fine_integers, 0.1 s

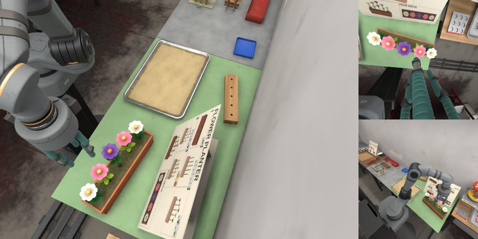R 399 -255 290, 1 -2 -100, 78 -63 2, 52. Base. Camera 715 -353 871, -15 45 -88, 93 37 3
39910,-25455,29017,28188,13445,33,5189,0,0,0

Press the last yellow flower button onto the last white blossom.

39368,-24279,29941,28371,13529,48,8734,-1,-18,0
